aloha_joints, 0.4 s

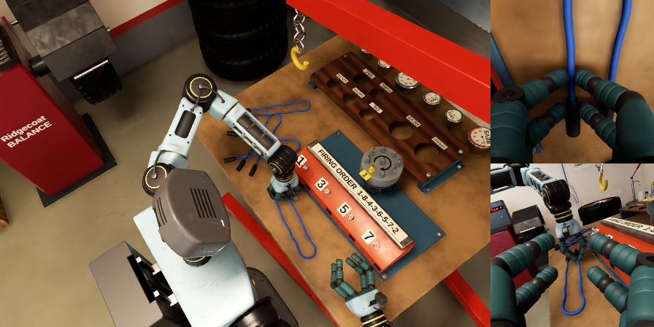R joints -41 96 -2 121 23 56 140, 352 -164 170, 22 97 10, 94 -18 -28, 30, tips 19 -23 131, 19 23 131, -19 23 131, -19 -23 131. L joints 104 44 -124 120 -94 64 -117, 386 153 27, 0 0 -100, -98 20 0, 3, tips 18 8 132, 19 -11 132, -19 -12 131, -19 13 131. Torso joints 657. Base. Camera 81 -326 1215, 19 48 -86, 83 -55 -12
[1.817, 0.767, -2.165, 2.102, -1.634, 1.115, -2.041, 0.03, 0.018, 0.008, 0.132, 0.019, -0.011, 0.132, -0.019, -0.012, 0.131, -0.019, 0.013, 0.131, -0.718, 1.682, -0.036, 2.116, 0.407, 0.970, 2.446, 0.27, 0.019, -0.023, 0.131, 0.019, 0.023, 0.131, -0.019, 0.023, 0.131, -0.019, -0.023, 0.131, 0.657, 0.000, 0.000, 0.000]

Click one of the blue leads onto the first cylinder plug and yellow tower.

[2.005, 0.856, -2.050, 2.161, -1.400, 1.269, -2.032, 0.00, 0.019, -0.027, 0.105, 0.019, 0.037, 0.087, -0.019, 0.034, 0.090, -0.019, -0.032, 0.092, -0.707, 1.683, -0.047, 2.117, 0.408, 0.971, 2.446, 0.27, 0.019, -0.022, 0.130, 0.019, 0.023, 0.131, -0.019, 0.023, 0.131, -0.019, -0.023, 0.131, 0.657, 0.000, 0.000, 0.000]
